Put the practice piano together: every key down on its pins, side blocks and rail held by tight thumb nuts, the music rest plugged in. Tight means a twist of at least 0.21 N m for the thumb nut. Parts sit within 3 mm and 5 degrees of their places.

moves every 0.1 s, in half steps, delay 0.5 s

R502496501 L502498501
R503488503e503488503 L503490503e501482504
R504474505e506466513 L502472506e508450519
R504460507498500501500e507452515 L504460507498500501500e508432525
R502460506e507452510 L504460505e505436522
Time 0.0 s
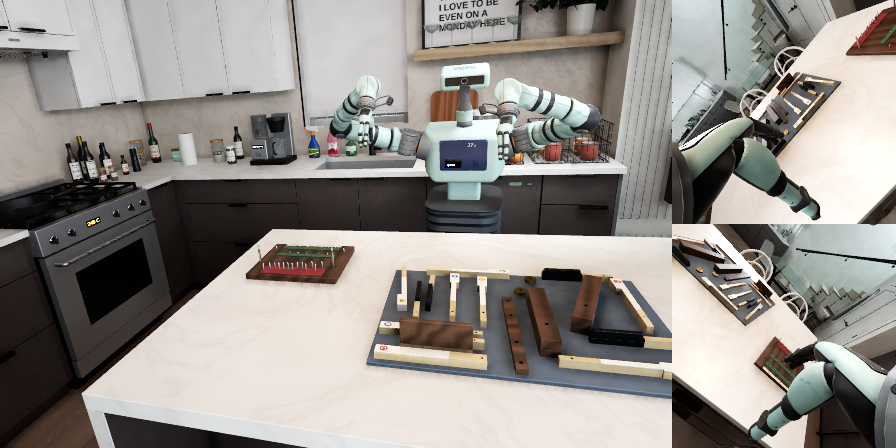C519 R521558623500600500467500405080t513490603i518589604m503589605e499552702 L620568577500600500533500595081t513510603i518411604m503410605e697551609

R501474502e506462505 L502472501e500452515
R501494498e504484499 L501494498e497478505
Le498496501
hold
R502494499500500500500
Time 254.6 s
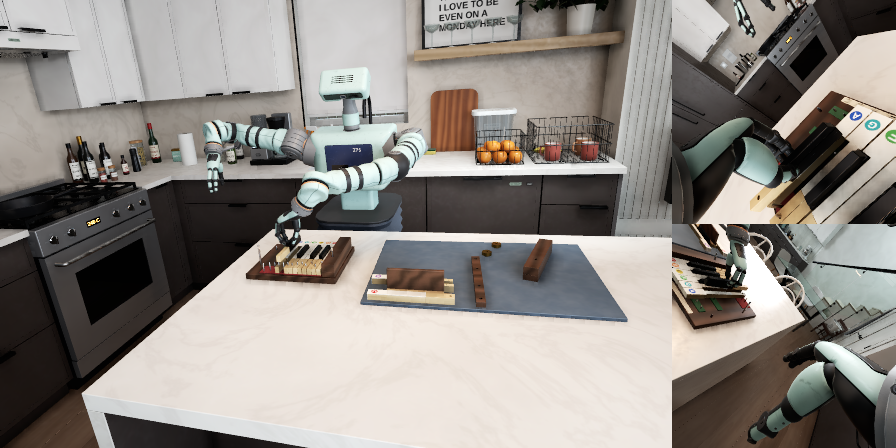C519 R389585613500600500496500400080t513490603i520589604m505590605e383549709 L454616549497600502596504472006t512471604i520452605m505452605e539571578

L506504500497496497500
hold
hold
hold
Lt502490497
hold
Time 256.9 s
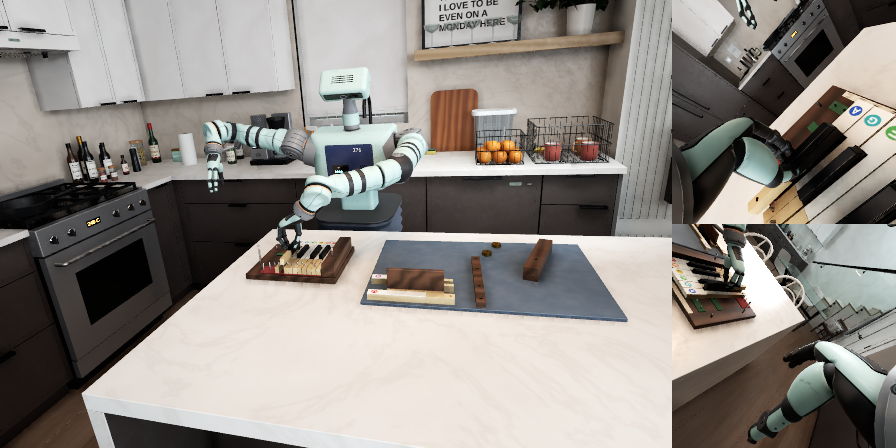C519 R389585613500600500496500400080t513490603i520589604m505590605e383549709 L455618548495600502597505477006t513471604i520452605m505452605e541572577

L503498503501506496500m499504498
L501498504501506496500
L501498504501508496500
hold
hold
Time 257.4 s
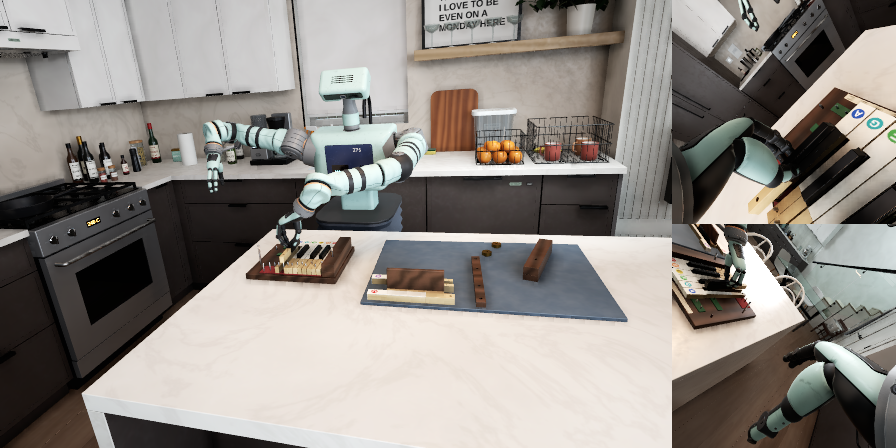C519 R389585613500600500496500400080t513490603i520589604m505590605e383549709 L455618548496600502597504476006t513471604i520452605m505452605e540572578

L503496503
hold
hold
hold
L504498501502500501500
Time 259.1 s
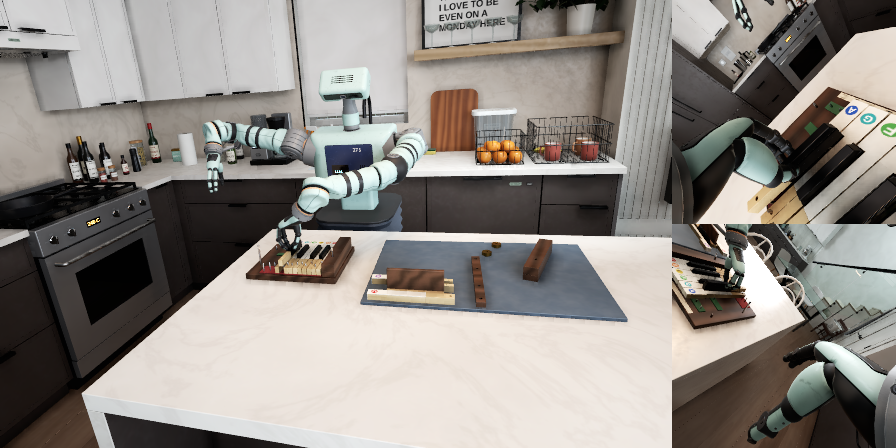C519 R389585613500600500496500400080t513490603i520589604m505590605e383549709 L455620548498600504596503473006t512471604i520452605m505452605e537573579

L500498500
L503504503
L506508505
L505508503498500501500
L503506503494500502500
L504504505494500502500
L504504505495500504500
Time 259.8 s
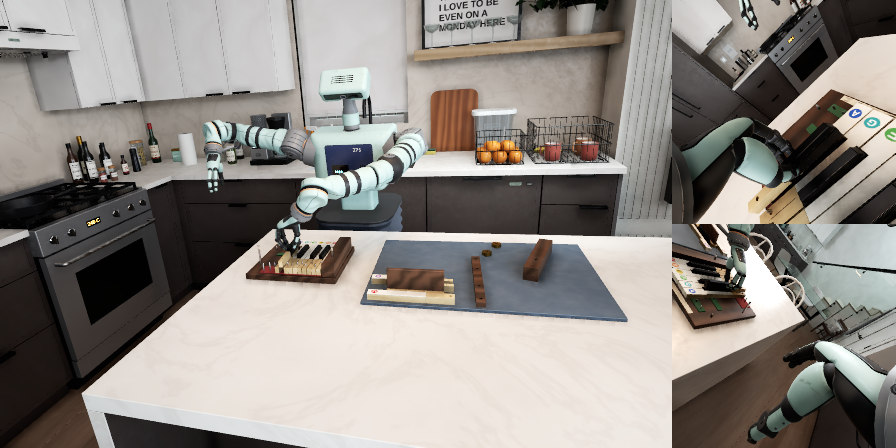C519 R389585613500600500496500400080t513490603i520589604m505590605e383549709 L454620548499600509597503474006t512471604i520452605m505452605e534573580

L504506505494500502500
L504502505496500501500
L503498503
hold
Lm501504499
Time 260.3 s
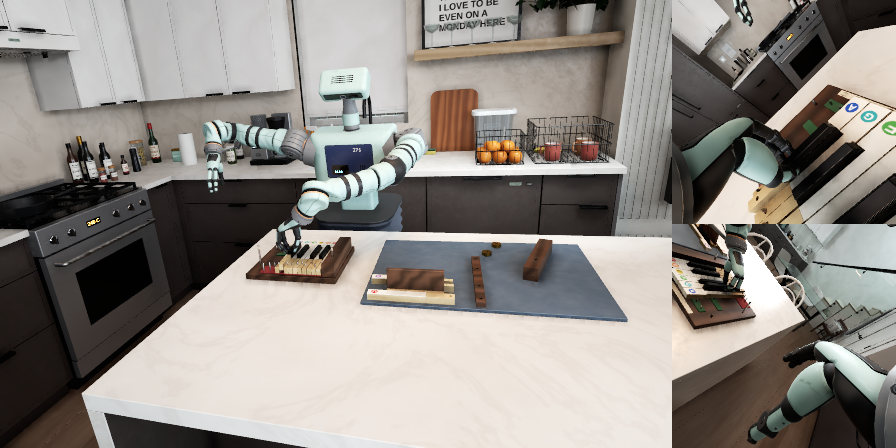C519 R389585613500600500496500400080t513490603i520589604m505590605e383549709 L455623548498600505597503474006t512471604i520452605m505452605e537575579

hold
hold
hold
hold
hold
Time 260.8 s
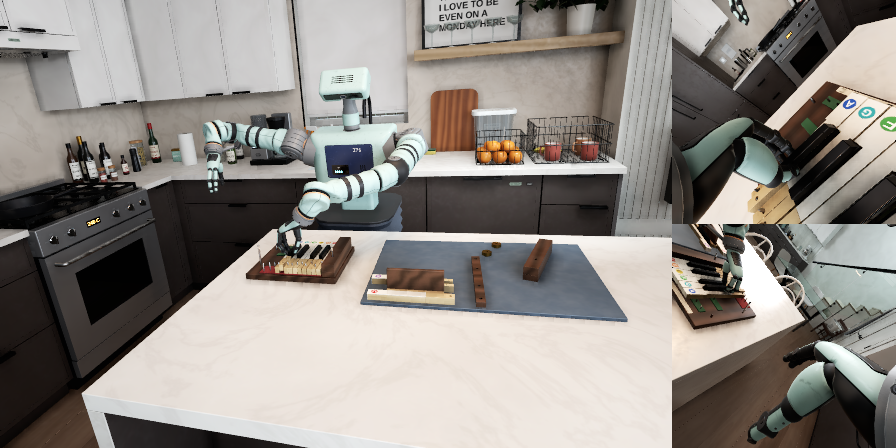C519 R389585613500600500496500400080t513490603i520589604m505590605e383549709 L455624548498600503597503474006t512471604i520452605m505452605e538575579

hold
L501500504
L501502504
L503502503
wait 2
Lt501495498i499502499m499502499
Lt501500500i500501500m500501500
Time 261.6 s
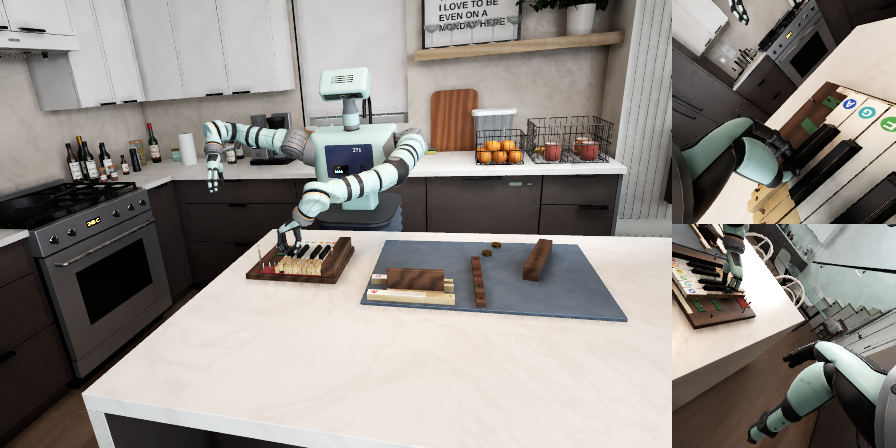C519 R389585613500600500496500400080t513490603i520589604m505590605e383549709 L455624548498600503597503474006t512471604i520452605m506452605e538575579

Lt500501500i500499500m500499500
Lt500502500i500498500m500498500
Lt500502500i500497500m500497500
Lt500503500i500497500m500497500
Lt500504500i500497500m500496500
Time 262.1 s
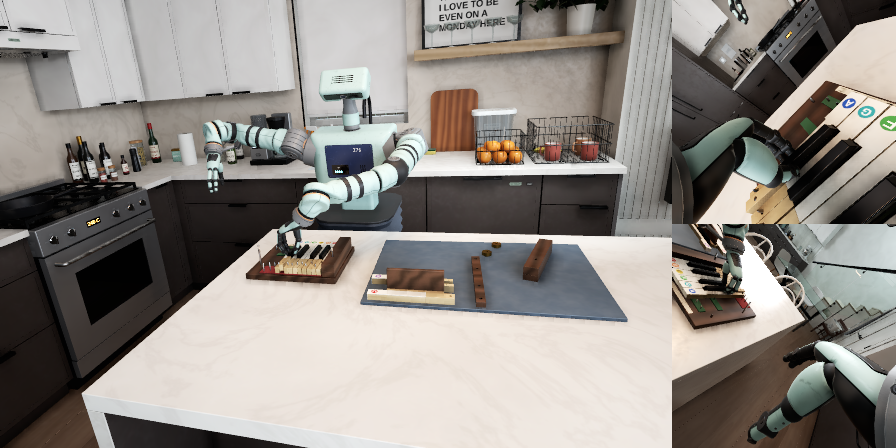C519 R389585613500600500496500400080t513490603i520589604m505590605e383549709 L455624549498600503597503474007t512471604i520452605m505452605e538576579

Lt500505500
hold
Lt501505501i500499500
hold
Lm501500500
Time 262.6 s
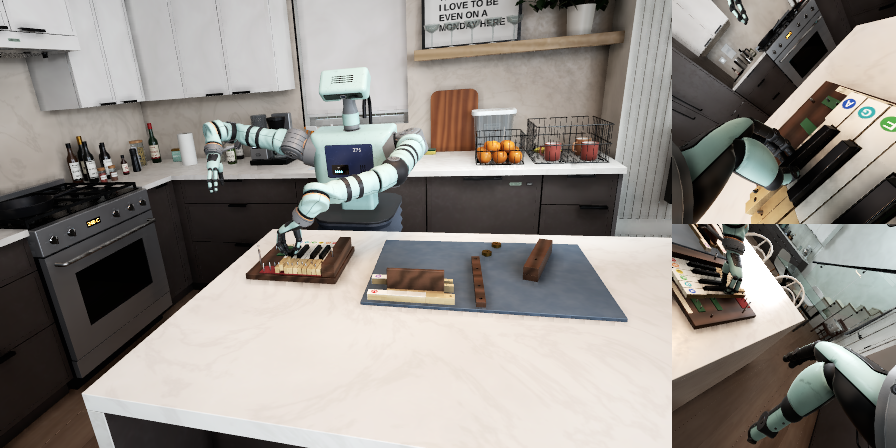C519 R389585613500600500496500400080t513490603i520589604m505590605e383549709 L454624549498600503597503474013t512474604i520448605m506448605e538576579

hold
hold
L504482501t501509501i500494500m500493500e498484499
L506462500t501510501m499494500
L511442497500494500500t500505500
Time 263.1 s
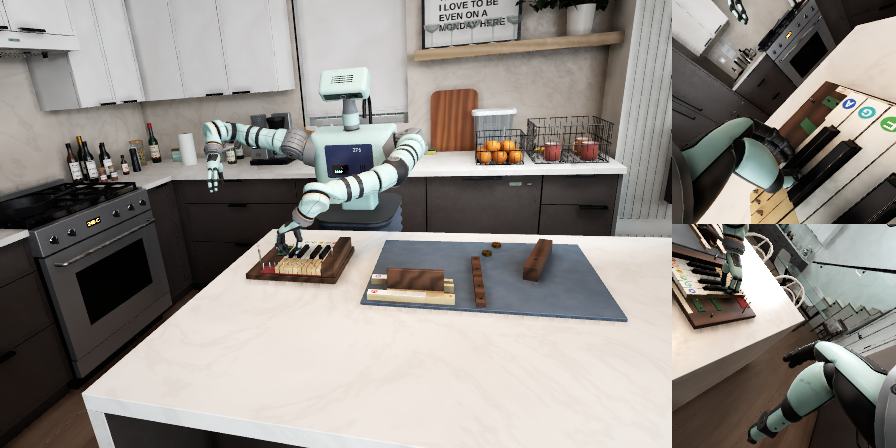C519 R389585613500600500496500400080t513490603i520589604m505590605e383549709 L454624549498600503597503474017t512476604i520447605m506447605e538576579

L524432491500484500500t500500499m499498500
L545442476500468500500t500497500
L566460461502454499500t500497500
L573478457502448499500
L575490457502446499500e572464495
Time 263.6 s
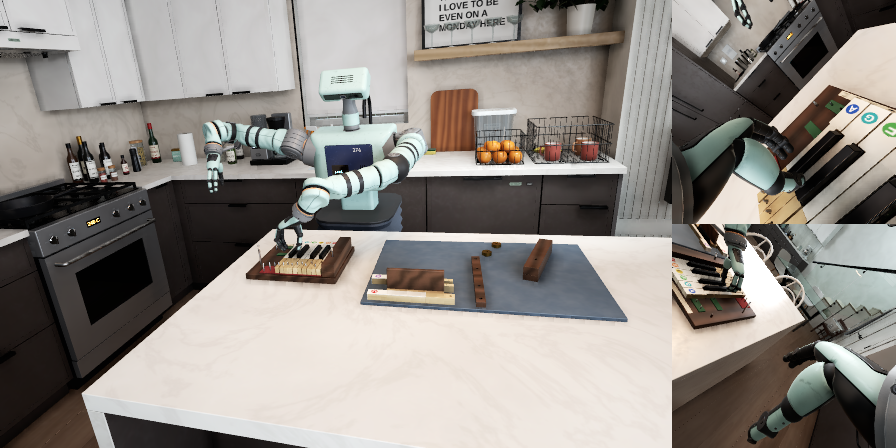C519 R389585613500600500496500400080t513490603i520589604m505590605e383549709 L455617548498600503597503476031t513485605i520441605m506441605e540571578

L572494455502446499500
L572496455499448498500
L573498457499446498500
L573496457499446498500
L573496457501448498500
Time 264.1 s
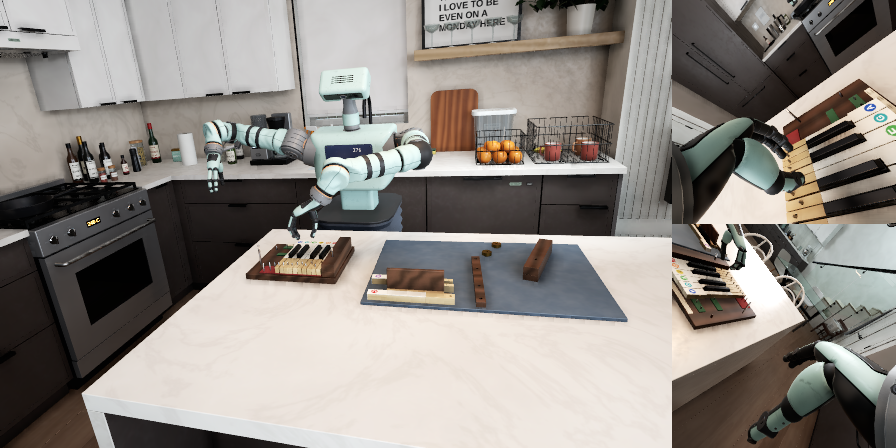C519 R389585613500600500496500400080t513490603i520589604m505590605e383549709 L471609538497600503598502518028t513481605i520441605m505440605e560560574

L572496455501446498500e522468510
L572500455499446498500e515472508
L572504455499446498500e511476507
L571514458499446498500
L569524458499448496500
